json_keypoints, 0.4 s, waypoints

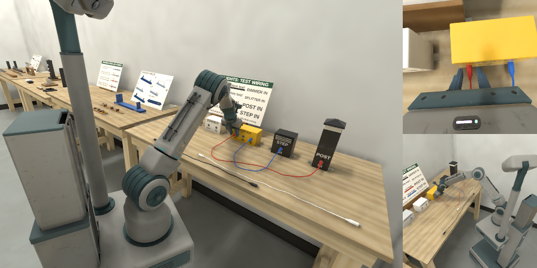R 653 357 50, 46 20 -86, 42 -91 1, 32. Base. Camera -31 -499 519, 43 80 -41, 89 -45 5
{"arm": {"points": [597.5, 332.2, 153.5, 641.7, 380.3, 49.5, 663.6, 333.4, 50.1]}, "base": [0.0, 0.0, 0.000]}

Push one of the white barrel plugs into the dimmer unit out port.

{"arm": {"points": [567.9, 312.8, 188.9, 606.2, 365.7, 84.9, 633.0, 321.4, 85.2]}, "base": [0.1, 0.0, 0.000]}
